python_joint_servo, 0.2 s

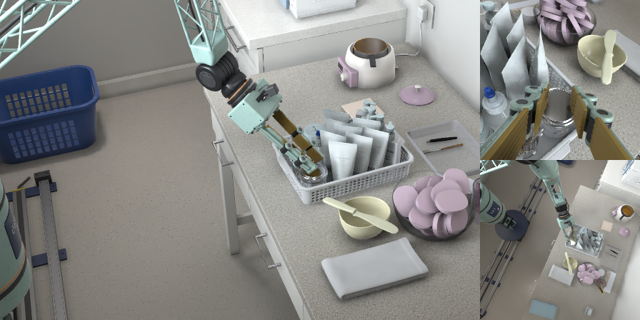R joints -16 59 110 -113 44 -13, 906 25 875, 56 -51 -65, -67 -74 0, 36. Torso joints 228. Camera 378 -1449 2098, 18 77 -61, 96 -27 -7
arm.servo_j([-0.279, 1.033, 1.921, -1.973, 0.773, -0.227])
arm.gripper.move(0.036)
torso.move(0.228)

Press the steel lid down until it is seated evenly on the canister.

arm.servo_j([-0.279, 1.036, 1.920, -1.974, 0.774, -0.225])
